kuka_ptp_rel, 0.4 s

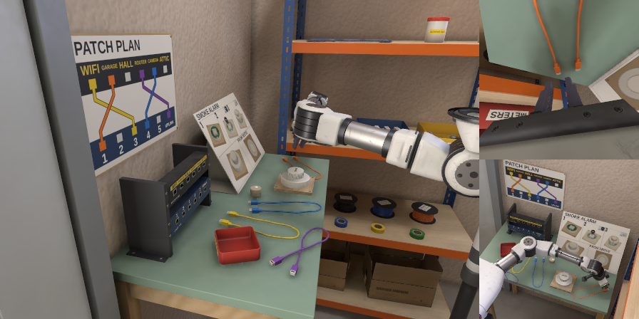R joints 13 95 94 77 -77 -68 -47, 686 -546 970, 30 -32 -90, 73 68 0, 24. Torso joints 676. Camera 476 733 1407, 32 -87 -37, -94 -35 0

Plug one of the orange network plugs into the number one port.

PTP_REL {A1 0.33, A2 -0.45, A3 -0.01, A4 -0.43, A5 0.51, A6 0.34, A7 -0.12}
